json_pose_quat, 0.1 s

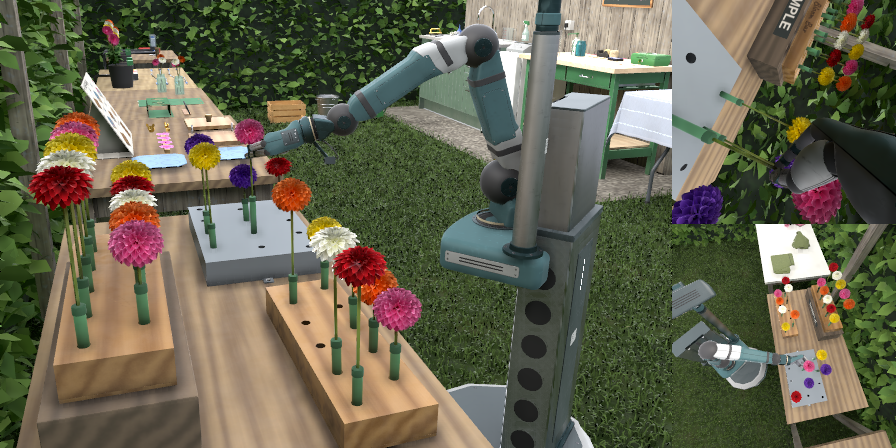R 562 373 206, 93 1 -38, 1 100 5, 0, tips 15 39 124, 16 55 126, 6 44 68. Base. Camera -477 1546 581, 53 -78 -34, -83 -56 1
{"arm": {"position": [0.562, 0.373, 0.206], "rotation": [0.558, 0.019, 0.830, 0.019], "gripper": 0.000, "thumb": [0.015, 0.039, 0.124], "index": [0.016, 0.055, 0.126], "middle": [0.006, 0.044, 0.068]}, "base": [0.000, 0.000, 0.000]}

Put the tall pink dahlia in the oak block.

{"arm": {"position": [0.558, 0.376, 0.237], "rotation": [0.557, 0.015, 0.830, 0.021], "thumb": [0.015, 0.045, 0.123], "index": [0.017, 0.049, 0.124], "middle": [0.006, 0.044, 0.069]}}
